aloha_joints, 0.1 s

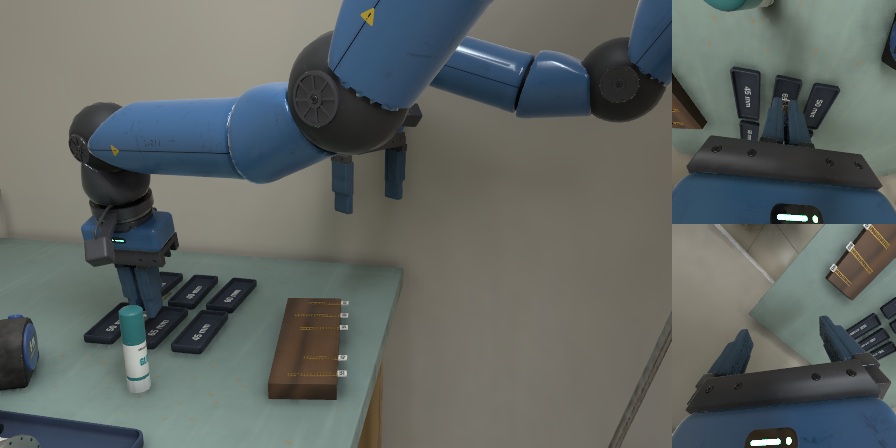R joints -22 24 80 0 -104 22, 545 -29 140, 0 0 -100, 0 100 0, 94. L joints 13 30 55 11 -80 -69, 616 297 51, 12 -17 -98, 82 58 0, 9. Torso joints 772. Camera -86 625 401, 69 -65 -32, -68 -73 0
[0.229, 0.515, 0.958, 0.193, -1.399, -1.211, 0.10, -0.381, 0.426, 1.395, 0.000, -1.821, 0.381, 1.00, 0.772]

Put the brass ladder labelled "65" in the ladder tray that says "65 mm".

[0.231, 0.525, 0.936, 0.194, -1.389, -1.227, 0.07, -0.381, 0.426, 1.395, 0.000, -1.821, 0.381, 1.00, 0.772]
